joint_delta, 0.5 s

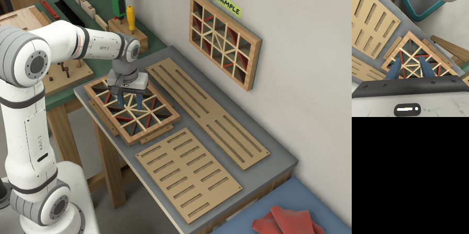R joints -41 6 123 0 51 -20, 358 255 132, 1 1 -100, -87 49 0, 45. Torso joints 480. Camera 195 -602 1049, 23 62 -75, 94 -34 0

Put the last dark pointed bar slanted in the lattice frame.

R500477473500552500515
